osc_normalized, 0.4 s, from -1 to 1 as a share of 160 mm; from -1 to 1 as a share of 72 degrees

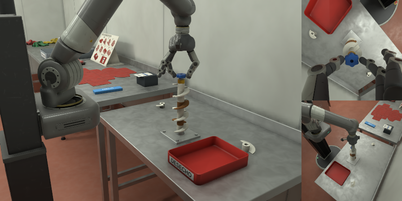R 589 29 310, 0 0 -100, -65 76 0, 43, tips 0 -34 176, 30 95 176, 0 33 178, -30 95 176. Camera -141 -956 610, 47 82 -33, 86 -50 -1

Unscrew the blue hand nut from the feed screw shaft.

[0.000, 0.000, 0.000, 0.001, 0.001, -0.606, 0.30, 0.000, -0.007, 0.000, 0.000, 0.128, -0.079, 0.000, 0.011, 0.000, 0.000, 0.143, -0.096]
